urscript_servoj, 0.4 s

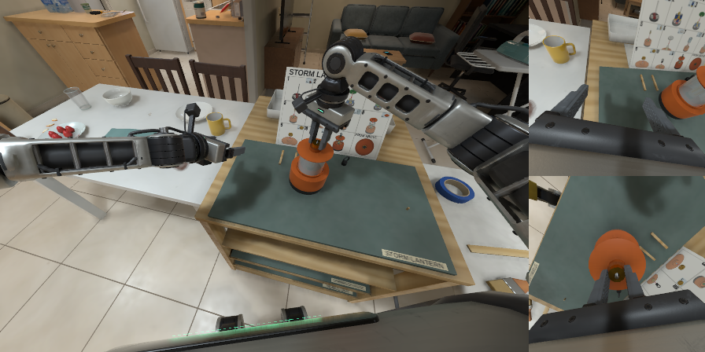R joints 70 38 -63 90 74 -105 105, 491 -201 995, 0 0 -100, 85 52 0, 27. L joints 83 42 -105 110 23 -38 -108, 537 63 970, 69 -45 -57, -54 -84 0, 97. Torso joints 459. Base. Head -6 51. Camera 116 -8 1326, 63 -7 -78, -11 -99 0
servoj([1.2243, 0.6622, -1.0929, 1.5774, 1.2896, -1.8250, 1.8331]) # right
rq_move(193) # right
servoj([1.4404, 0.7319, -1.8371, 1.9113, 0.3967, -0.6567, -1.8861]) # left
rq_move(30) # left
set_torso([0.459])
set_base([0.000, 0.000, 0.0000])
set_head([-0.1067, 0.8901])

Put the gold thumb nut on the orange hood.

servoj([1.2285, 0.6665, -1.1061, 1.5811, 1.2923, -1.8140, 2.7056]) # right
rq_move(254) # right
servoj([1.4381, 0.7317, -1.8368, 1.9101, 0.3941, -0.6561, -1.8850]) # left
